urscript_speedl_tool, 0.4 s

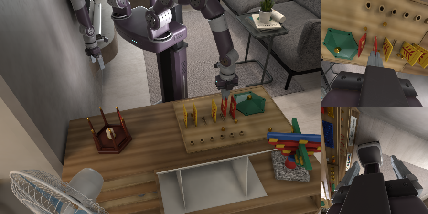R -465 826 1260, -1 100 0, -63 -1 77, 94. L 232 837 897, 1 100 0, -98 1 -17, 3. Base. Camera 996, -7 70 71, 100 10 0

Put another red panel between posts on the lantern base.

speedl(in_tool([0.000, 0.000, 0.000, 0.00, 0.00, 0.00]), a=5) # right
rq_move(0) # right
speedl(in_tool([0.006, 0.044, -0.226, -0.01, -0.01, 0.06]), a=5) # left
rq_move(255) # left
set_base([0.000, 0.000, 0.000])
